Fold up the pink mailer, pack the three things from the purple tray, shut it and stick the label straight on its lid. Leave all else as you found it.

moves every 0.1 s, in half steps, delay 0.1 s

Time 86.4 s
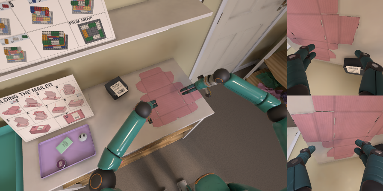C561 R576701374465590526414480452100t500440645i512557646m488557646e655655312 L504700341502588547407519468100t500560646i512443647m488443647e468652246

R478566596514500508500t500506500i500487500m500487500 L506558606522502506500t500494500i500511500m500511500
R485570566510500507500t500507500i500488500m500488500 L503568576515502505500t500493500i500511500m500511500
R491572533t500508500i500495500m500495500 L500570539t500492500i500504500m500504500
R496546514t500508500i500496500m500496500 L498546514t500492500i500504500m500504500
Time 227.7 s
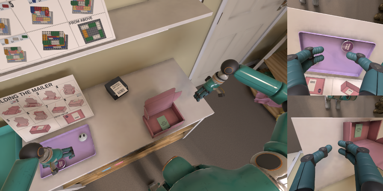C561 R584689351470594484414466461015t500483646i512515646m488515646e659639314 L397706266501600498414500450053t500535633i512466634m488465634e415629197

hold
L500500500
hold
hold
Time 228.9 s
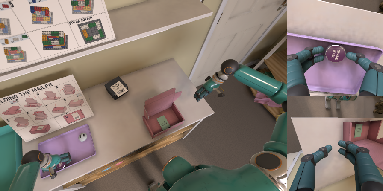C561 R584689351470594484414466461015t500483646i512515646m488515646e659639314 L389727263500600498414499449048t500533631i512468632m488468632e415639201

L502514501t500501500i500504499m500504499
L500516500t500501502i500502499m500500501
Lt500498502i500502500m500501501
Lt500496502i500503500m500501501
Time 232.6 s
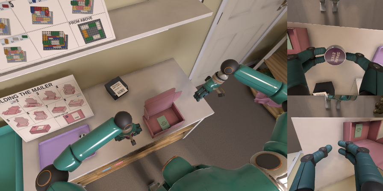C561 R584689351470594484414466461015t500483646i512515646m488515646e659639314 L486700298499600499410499457043t500532629i512472630m488471630e430643250

L617506530
L613506540
L610506550
L603506552
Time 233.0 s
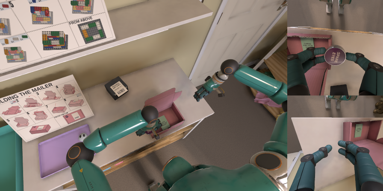C561 R584689351470594484414466461015t500483646i512515646m488515646e659639314 L515701307499600499410498457043t500532629i512472630m488471630e454647272

L596510549503502500500
L574524543e577502533
L549542538501500498500e558510519
L525560527
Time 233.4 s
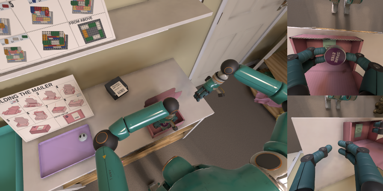C561 R584689351470594484414466461015t500483646i512515646m488515646e659639314 L534705317498600499410498457043t500532629i512472630m488471630e472648280

L507574514
L500576506
L499568502
L500542500
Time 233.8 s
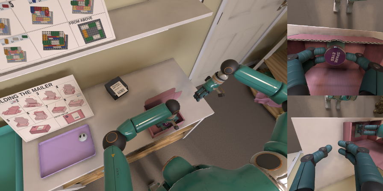C561 R584689351470594484414466461015t500483646i512515646m488515646e659639314 L536719320499600499410499457043t500532629i512472630m488471630e474654279

hold
hold
L498500499
hold
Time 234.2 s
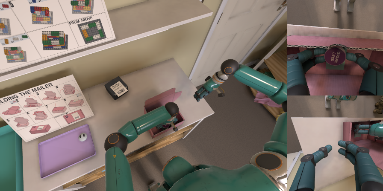C561 R584689351470594484414466461015t500483646i512515646m488515646e659639314 L536724320499600500410499457043t500532629i512472630m488471630e475657278

hold
L500502500
L500506500
L500510500
L500510500
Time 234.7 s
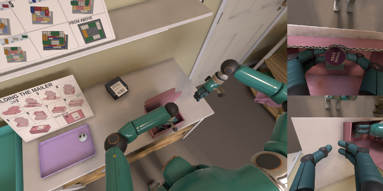C561 R584689351470594484414466461015t500483646i512515646m488515646e659639314 L536725320499600500410499457043t500532629i512472630m488471630e475657278

L500510500
L500510500t500494498m500503500
L500500500
hold
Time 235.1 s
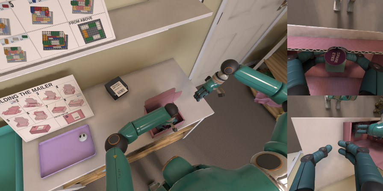C561 R584689350470594484414466461015t500483646i512515646m488515646e659639314 L536726320499600500410499457043t500532629i512472630m488471630e475658278

hold
hold
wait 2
Lt500496499i500504499
Lt500499500i500501500m500501500
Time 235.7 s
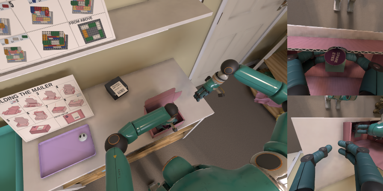C561 R584689351470594484414466461015t500483646i512515646m488515646e659639314 L536726320499600500410499457043t500532629i512472630m488471630e475658278

Lt500501500i500499500m500499500
Lt500502500i500498500m500498500
Lt500503502i500496501m500496502
Lt500504503i500495503m500495504
Lt500505506i500494506m500495506
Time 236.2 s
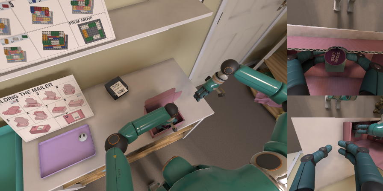C561 R584689351470594484414466461015t500483646i512515646m488515646e659639314 L536726320499600500410499457048t500534630i512469631m488468631e475658278

Lt500505506
hold
Lt500504503
Lt500504501
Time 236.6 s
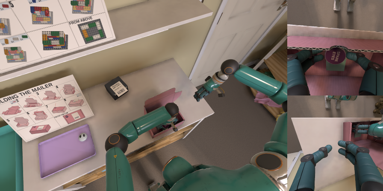C561 R584689350470594484414466461015t500483646i512515646m488515646e659639314 L536725320499600500410499457054t500535633i512464636m488464636e475658278

L497510497500500500500t500504500
L497508497t500504500
L498502499
L497490500
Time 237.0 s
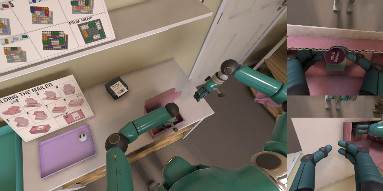C561 R584689351470594484414466461015t500483646i512515646m488515646e659639314 L536725320498600500410498457053t500534631i512464636m488464636e476658278

L497454500t500503502
L498418499t500501503
L490404494
L473408482
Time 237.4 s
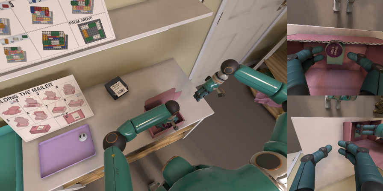C561 R584689351470594484414466461015t500483646i512515646m488515646e659639314 L535716320499600500410499457057t500538634i512464636m488464636e474653279

L442436460
L412468439
L396488436e394492445
L392492441
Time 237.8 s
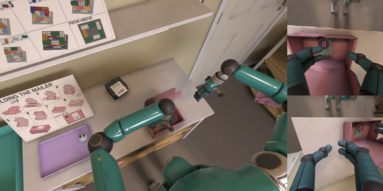C561 R584689351470594484414466461015t500483646i512515646m488515646e659639314 L523701312499600500410499457057t500538635i512464636m488464636e459647275

L389494451
L387496463497498500500t500499500
L386498475497492500500
L390498486499482502500
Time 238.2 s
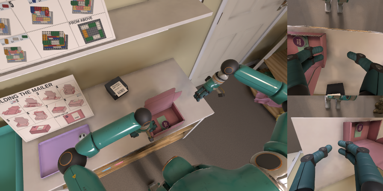C561 R584689351470594484414466461015t500483646i512515646m488515646e659639314 L499700301499600500410499457057t500538635i512464636m488464636e438645259

L398500496499466502500
L406502501500452500500
L411504502500446500500
L412504503499444502500
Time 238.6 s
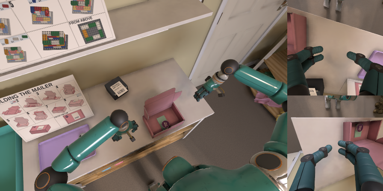C561 R584689351470594484414466461015t500483646i512515646m488515646e659639313 L476700299499600499423499436056t500537635i512464636m488464636e427643244

L414504502499444502500
L414502502500444500500
L411502502500444500500
L411504502502444501500e486486467
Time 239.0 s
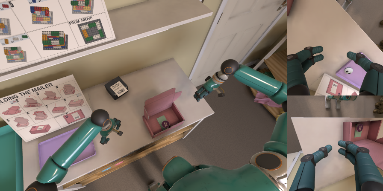C561 R584689351470594484414466461015t500483646i512515646m488515646e659639314 L455700300500600499462499408056t500537635i512464636m488464636e421641233

L412504500500444503500
L411504502499444502500
L408514502500444500500
L404524504502446501500
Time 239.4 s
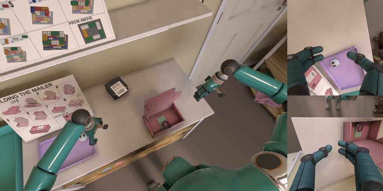C561 R584689351470594484414466461015t500483646i512515646m488515646e659639314 L437701300499600498499498400056t500537635i512464636m488464636e419639229

L398540501502446501500
L402548500502448501500
L439532500499468502500
L480510501499490502500
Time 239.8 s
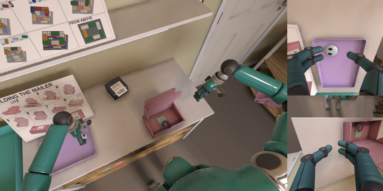C561 R584689351470594484414466461015t500483646i512515646m488515646e659639314 L416709300500600498539498408056t500537635i512464636m488464636e419643227

hold
hold
L497508500502486501500
L493518502502472501500
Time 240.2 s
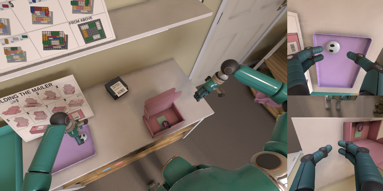C561 R584689351470594484414466461015t500483646i512515646m488515646e659639314 L413710300499600498544498410056t500537635i512464636m488464636e419643228

L493520502500468500500
L492518501500468500500
L492518501500468500500
L492520501500468500500
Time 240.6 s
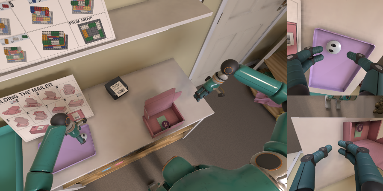C561 R584689351470594484414466461015t500483646i512515646m488515646e659639314 L411714301499600498563499422056t500537635i512464636m488464636e420645228

L490520502500468500500e502504504
L490520502502468501500
L492518501502470501500
L493520499501474498500
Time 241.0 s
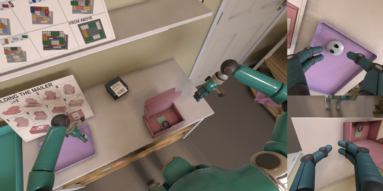C561 R584689351470594484414466461015t500483646i512515646m488515646e659639314 L409719301499600498580499440056t500537635i512464636m488464636e420647229

L496530502501484498500
L499538502500494500500t500498497i500504494m500504494
L500530500t500495494i500505494m500505494
L500518500i500505496
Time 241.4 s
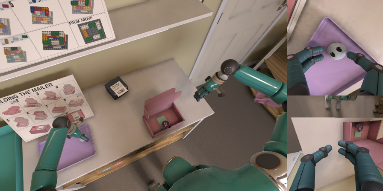C561 R584689351470594484414466461015t500483646i512515646m488515646e659639314 L409725301500600498587499451054t500537635i512465635m488465635e421651230

L501512498t500501501i500505499m500504499
L501512498t500504505i500505500m500504500
Lt500504505i500505500m500505500
Li500501500m500505500
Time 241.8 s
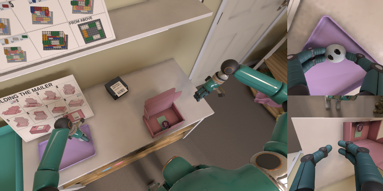C561 R584689350470594484414466461015t500483646i512515646m488515646e659639314 L409727301500600499587499451045t500534631i512472631m488471631e422652230

L500510500m500505500
L501506498t500499500i500501499m500501499
L501504498t500496498i500503499m500502499
L501502498t500495498
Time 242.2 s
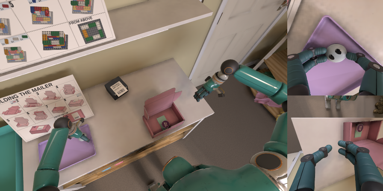C561 R584689350470594484414466461015t500483646i512515646m488515646e659639314 L409727301500600498587499451044t500534632i512473631m488473631e422652230

L500498500t500496498i500503499m500503499
L500494500
L500486500
L500480500i500504499
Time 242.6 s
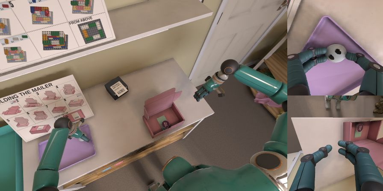C561 R584689351470594484414466461015t500483646i512515646m488515646e659639314 L409726301500600498587499451043t500533630i512473631m488473631e421651230

L500474500
L500470500t500495499i500505499m500504499
L500478500
hold
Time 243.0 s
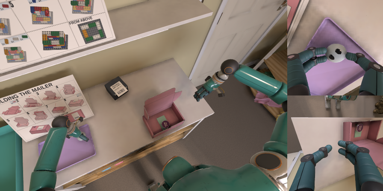C561 R584689351470594484414466461015t500483646i512515646m488515646e659639314 L409721301500600499587500451043t500533631i512473631m488473631e421649229

hold
hold
L524454500
L550412501500504500500
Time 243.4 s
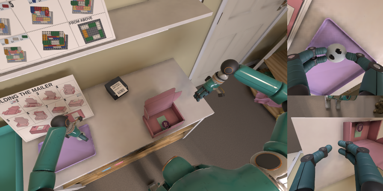C561 R584689351470594484414466461015t500483646i512515646m488515646e659639314 L409719301500600498587499451043t500533631i512473631m488473631e421649229

L558418500500522500500e492458491
L559450499498542499500e497472497
L555466500498552499500e499482502
L555474500500556500500
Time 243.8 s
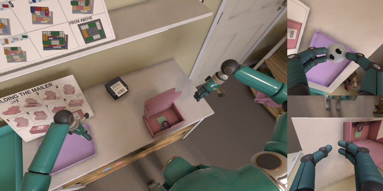C561 R584689351470594484414466461015t500483646i512515646m488515646e659639314 L423703301499600499571500430043t500533631i512473631m488473631e419640227

L561484500500558500500
L565492498498556499500
L568498498498556499500
L569498497500556500500
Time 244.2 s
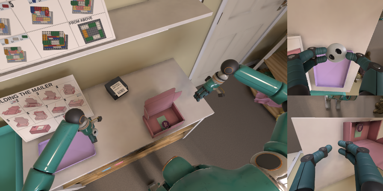C561 R584689351470594484414466461015t500483646i512515646m488515646e659639314 L435701301499600499540499408043t500533631i512473631m488473631e419640228

L569500497500556500500
L568500498498558499500
L568500498498558499500
L568500498500556500500
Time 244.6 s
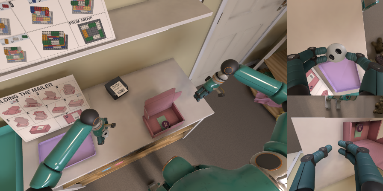C561 R584689351470594484414466461015t500483646i512515646m488515646e659639314 L450700300499600499496499400043t500533631i512473631m488474631e421641232

L568500498500556500500e512500526
L568498498498556499500
L568498498498556499500
L569500497498556499500
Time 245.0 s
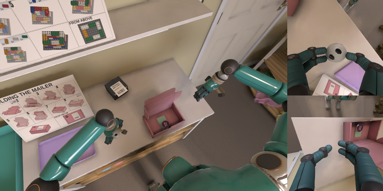C561 R584689351470594484414466461015t500483646i512515646m488515646e659638313 L465700300499600499454498411043t500533631i512473631m488474631e423641238

L568500498500556500500t500494498i500505498m500505498
L568500498500556500500
L569500497498556499500
L571498498500552500500
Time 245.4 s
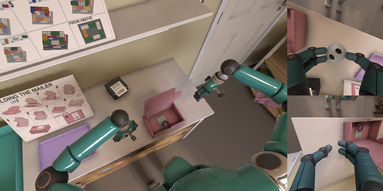C561 R584689351470594484414466461015t500483646i512515646m488515646e659639314 L481700299499600499421498439043t500533631i512473631m488474631e428643246

L590502504501534498500
L610504514
L617506530500502500500
L614506543e591504582
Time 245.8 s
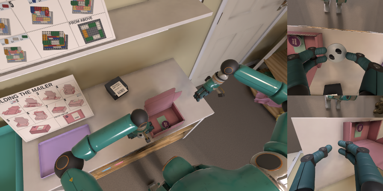C561 R584689351470594484414466461015t500483646i512515646m488515646e659639314 L502700301499600499410499457043t500533631i512473631m488474631e438646259

L609506555
L601506561
L581506571
L561510579
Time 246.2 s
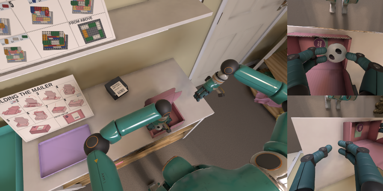C561 R584689351470594484414466461015t500483646i512515646m488515646e659639314 L525702314498600499410498457043t500533631i512473631m488474631e459647275

L531526577
L503546569
L491560550
L489568531
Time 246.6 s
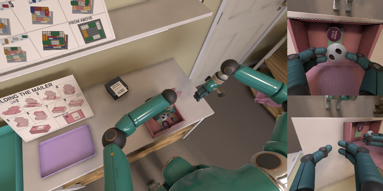C561 R584689351470594484414466461015t500483646i512515646m488515646e659639314 L531709330498600499410498457043t500533631i512473631m488474631e475648281

L493572515
L496568505
L497542500
L497514500
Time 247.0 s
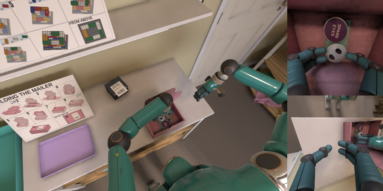C561 R584689351470594484414466461015t500483646i512515646m488515646e659639314 L530724332499600499410498457043t500533631i512473631m488474631e478655280

hold
L500500500
hold
L500504500
L500508500
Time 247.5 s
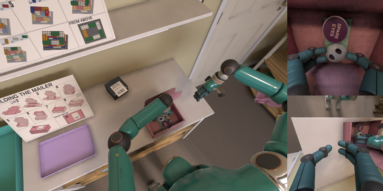C561 R584689351470594484414466461015t500483646i512515646m488515646e659639314 L530724332499600499410499457043t500533631i512473631m488474631e478656280

L500512500
L500500500
hold
hold
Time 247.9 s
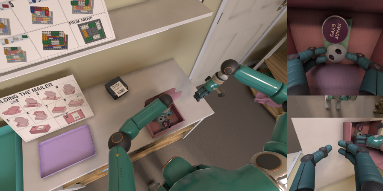C561 R584689350470594484414466461015t500483646i512515646m488515646e659639314 L529725332499600499410498457043t500533630i512473631m488474631e479657280

hold
hold
hold
Lt500496499m500504499
Lt500498499i500502499m500501499
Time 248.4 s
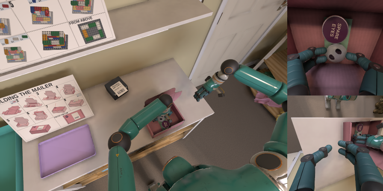C561 R584689351470594484414466461015t500483646i512515646m488515646e659639314 L529725332499600499410499457043t500533631i512473631m488474631e479656280

Lt500501501i500499500m500499500
Lt500501502i500498500m500498500
Lt500504505i500496500m500496500
Lt500504506i500495500m500495500
